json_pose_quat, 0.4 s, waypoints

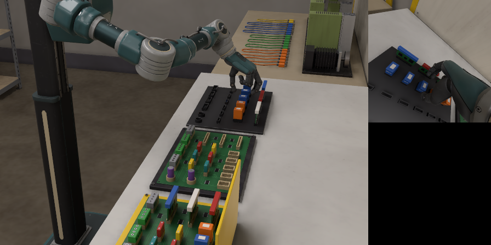R 585 96 77, 0 1 -100, 100 1 0, 49, tips 15 14 124, 24 78 125, 6 79 125, -10 40 66, -21 39 60. Base. Camera 792 -1431 697, -24 87 -44, 96 26 0
{"arm": {"position": [0.585, 0.096, 0.077], "rotation": [0.002, -0.703, -0.711, -0.003], "gripper": 0.049, "thumb": [0.015, 0.014, 0.124], "index": [0.024, 0.078, 0.125], "middle": [0.006, 0.079, 0.125], "ring": [-0.010, 0.040, 0.066], "little": [-0.021, 0.039, 0.060]}, "base": [0.000, 0.000, 0.000]}

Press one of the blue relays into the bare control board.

{"arm": {"position": [0.585, 0.096, 0.056], "rotation": [-0.001, -0.703, -0.711, -0.001], "gripper": 0.038, "thumb": [0.015, 0.021, 0.124], "index": [0.024, 0.072, 0.125], "middle": [0.006, 0.073, 0.125], "ring": [-0.010, 0.040, 0.065]}}
